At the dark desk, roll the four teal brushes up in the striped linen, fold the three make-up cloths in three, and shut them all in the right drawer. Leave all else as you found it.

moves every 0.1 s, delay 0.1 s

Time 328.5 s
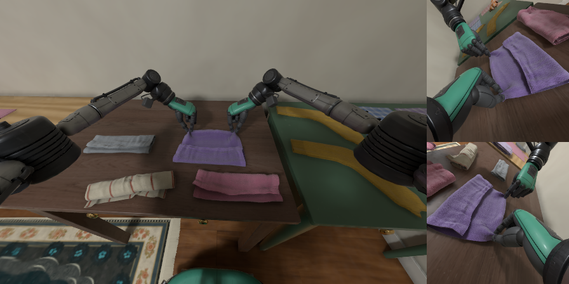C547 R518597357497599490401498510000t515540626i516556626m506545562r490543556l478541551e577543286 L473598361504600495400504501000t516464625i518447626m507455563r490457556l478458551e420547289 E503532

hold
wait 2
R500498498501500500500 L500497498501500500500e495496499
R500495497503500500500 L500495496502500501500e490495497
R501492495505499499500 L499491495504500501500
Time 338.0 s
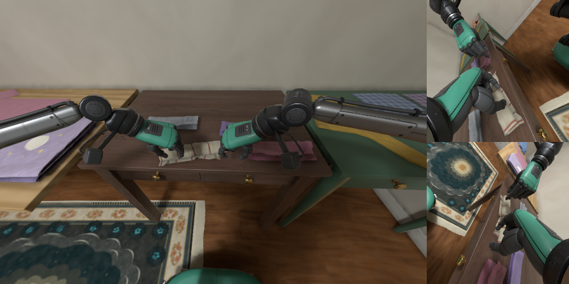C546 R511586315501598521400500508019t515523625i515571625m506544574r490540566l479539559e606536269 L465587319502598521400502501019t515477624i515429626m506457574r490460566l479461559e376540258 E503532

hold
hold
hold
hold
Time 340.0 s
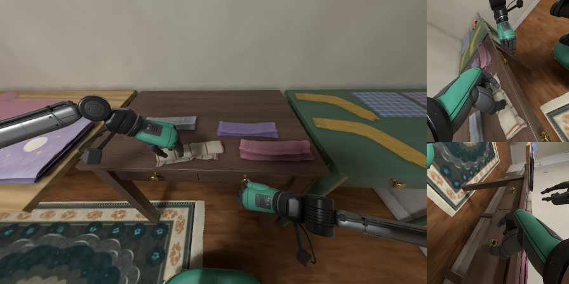C546 R525620300503577564400500505034t515513625i515581625m506544574r490540566l479539559e617551243 L464587319501598522400501501019t515477624i515429626m506457574r490460566l479461559e374540258 E503532

R499513505518499498500
R499510506518500499500
R498508507519500499500
R498508507519500499500e502506481
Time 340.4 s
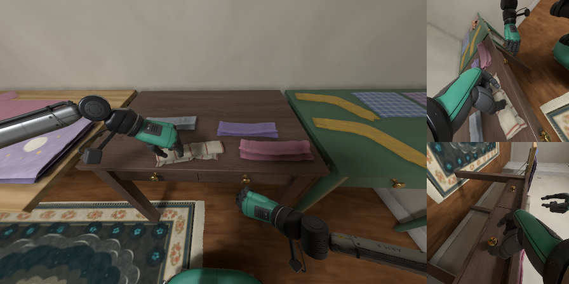C546 R526624302504559581400500505034t515513625i515581625m506544574r490540566l479539559e617558238 L465587319501598522400501501019t515477624i515429626m506457574r490460566l479461559e374540258 E503532

R498507507518500499500
R498507508518500499500
R499507508518500498500
R498505508517499498500
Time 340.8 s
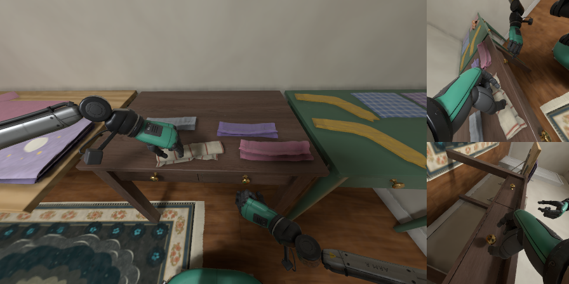C546 R526627305505537593400500505034t515513625i515581625m506544574r490540566l479539559e614565236 L464587319501598522400501501019t515477624i515429626m506457574r490460566l479461559e374540258 E503532

R498504507514499499500
R498502506511500499500
R498502505508500499500
hold
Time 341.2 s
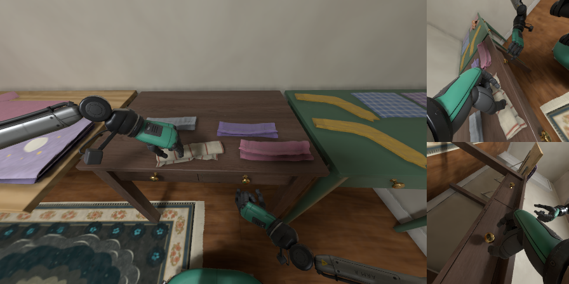C546 R526627307505520598400500505034t515513625i515581625m506544574r490540566l479539559e612570235 L465587319501598522400501501019t515477624i515429626m506457574r490460566l479461559e374540258 E503532

hold
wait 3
R497502503
hold
hold
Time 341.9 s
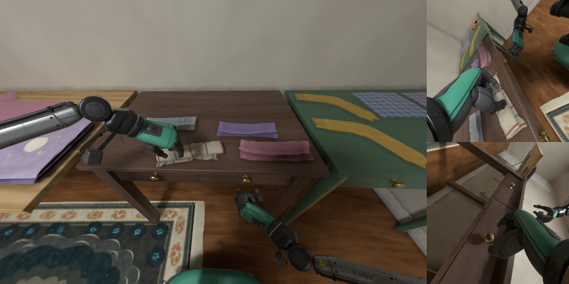C546 R526627308504518598400500504034t515513625i515581625m506544574r490540566l479539559e611571235 L464587319501598522400501501019t515477624i515429626m506457574r490460566l479461559e374540258 E503532

hold
R499502505
R500503509
R500504514
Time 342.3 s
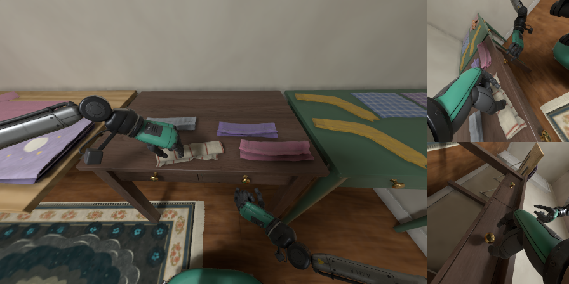C546 R526628309504518598400500504034t515513625i515581625m506544574r490540566l479539559e611571235 L464587319501598522400501501019t515477624i515429626m506457574r490460566l479461559e374540258 E503532

R500504517
R499503518
R500502517
R499502514
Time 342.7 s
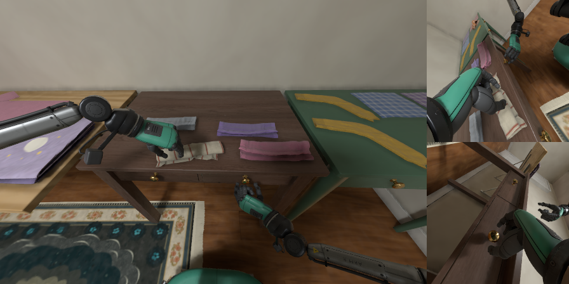C546 R526629315504518598400500504034t515513625i515581625m506544574r490540566l479539559e610572237 L465587319501598522400501501019t515477624i515429626m506457574r490460566l479461559e374540258 E503532

R499501510
R499501506
R499501503
hold
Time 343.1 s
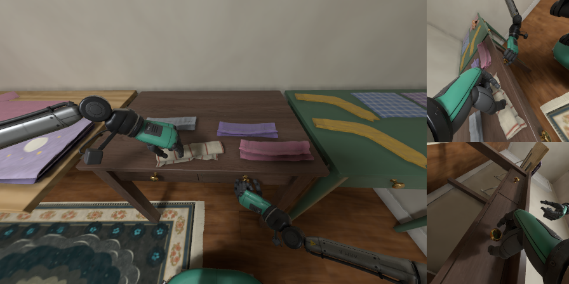C546 R526629318504518598400500504034t515513625i515581625m506544574r490540566l479539559e609573239 L465587319501598522400501501019t515477624i515429626m506457574r490460566l479461559e374540258 E503532

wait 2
Rt500508500i500495500
hold
Ri500495500
Rt500505500i500495500
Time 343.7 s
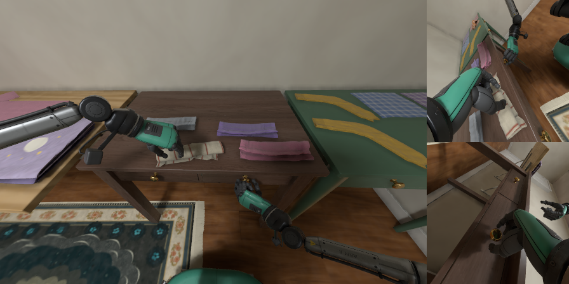C546 R526629318504518598400500504026t515520625i515577625m506544574r490540566l479539559e609573239 L465587319501598522400501501019t515477624i515429626m506457574r490460566l479461559e374540258 E503532

Rt500505500i500495500
Ri500495500
Rt500505500i500495500
Rt500505500i499500500
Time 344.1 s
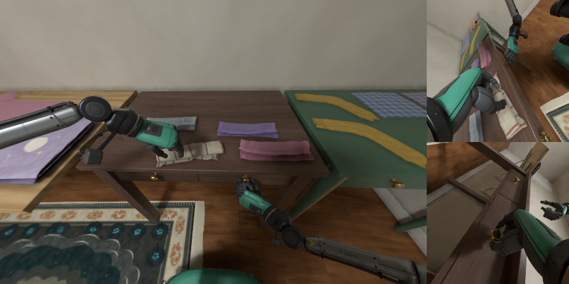C546 R526629318504518598400500504019t515524625i515572626m506544574r490540566l479539559e609573239 L465587319501598522400501501019t515477624i515429626m506457574r490460566l479461559e374540258 E503532

Rt500501500i500498500
Rt501514496i502486497m500500499r500500499l500500499
Rt503526491i504473492m500500497r500500497l500500497
Rt504534486i505465486
Rm500500497r500500497
Rt504534486i505465486m500500497r500500497l501501498
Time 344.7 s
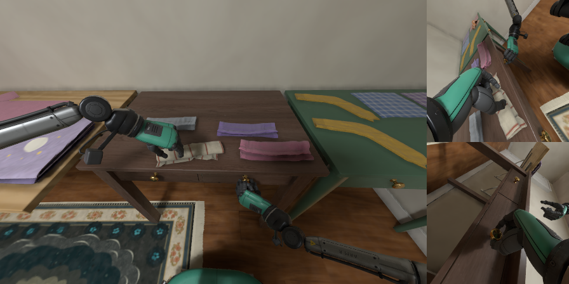C546 R526629318504518598400500504014t515528624i517570625m506544571r490540563l479539557e609573239 L464587319501598522400501501019t515477624i515429626m506457574r490460566l479461559e374540258 E503532

Ri504465486m500500497l501501498
Rm500500497r500500497l500501498
hold
Rm500500497r500501497l500500498
hold
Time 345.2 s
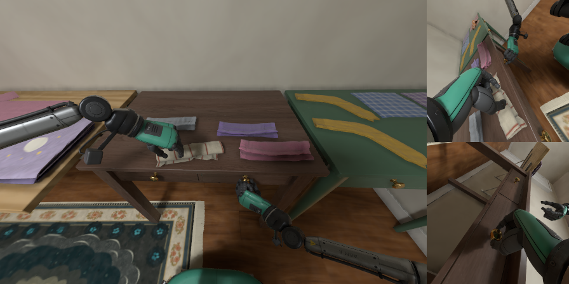C546 R526629318504518598400500504014t514528624i515570625m506544567r490540560l479541554e609573239 L465587319501598522400501501019t515477624i515429626m506457574r490460566l479461559e374540258 E503532

Rm500500497r500501498l500501498
hold
Rm500501498r499501499
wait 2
R498501498r500501499l500500499
R498501495
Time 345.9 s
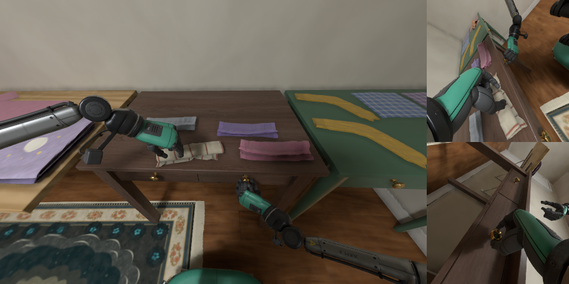C546 R526629318504518598400500504015t514528624i515570625m506545563r490542557l478542552e609573239 L464587319501598522400501501019t515477624i515429626m506457574r490460566l479461559e374540258 E503532

R498501490
R497501485
R497501480498500500500
R497501477497500501500
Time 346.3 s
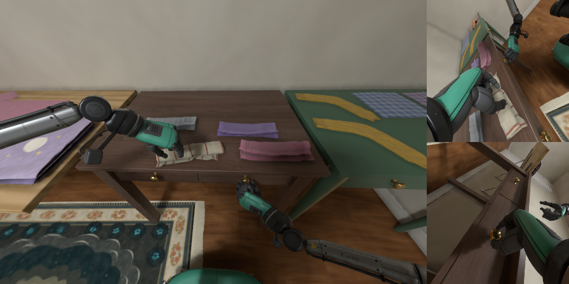C546 R526629316505517598400500505015t513528624i515570625m506545563r490542556l478542551e610573237 L465587319501598521400501501019t515477624i515429626m506457574r490460566l479461559e374540258 E503532

R498504479496500500500t505533486i506468486r500501500
R497502484496500500500t503520491i504481491
R497501486496500500500
R498501488t500491504i499507504m500499511r500497510l501497509
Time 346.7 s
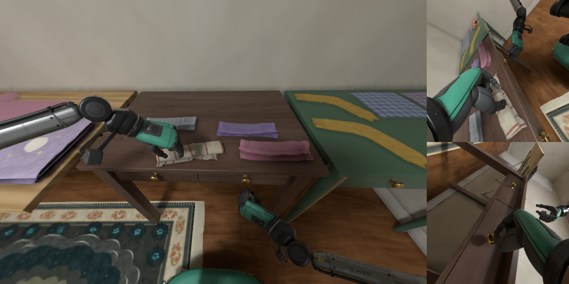C546 R526629308504522598400500504000t515545620i517553621m507545563r490543556l478542551e611571235 L464587319501598522400501501019t515477624i515429626m506457574r490460566l479461559e374540258 E503532

R498501494t500494504i499506503
Rt500496504i499504503
Rt500501502i500499501
R498501501t500504500 L498502502500500500500
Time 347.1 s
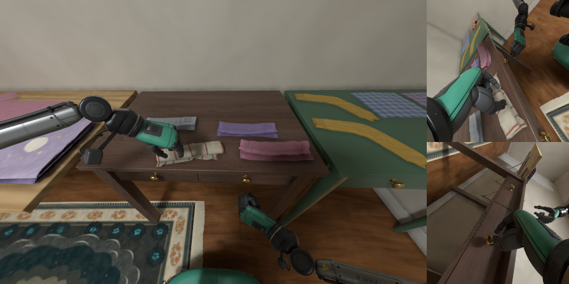C546 R526629304504524597400500504000t515539624i516559625m507543573r490540566l479538559e612570234 L464587319501598522400501501019t515477624i515429626m506457574r490460566l479461559e374540258 E503532

Ri501495500
Rt500496501i500503501m499500504
R498501502t499479503i499521503m499503520
R498501502t500464502i503534502m498523542
